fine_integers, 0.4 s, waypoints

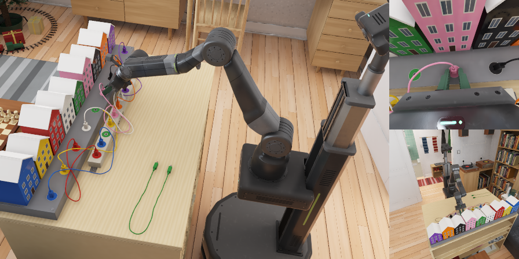R 782 -132 929, 64 0 -77, 1 -100 0, 20. Base. Camera 298 1066 1962, 6 -71 -70, -99 -15 7
78243,-13210,92920,-29533,-89,-10687,1983,0,0,0

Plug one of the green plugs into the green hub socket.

77826,-13247,93392,-29511,-97,-10698,2387,-13,-1,1
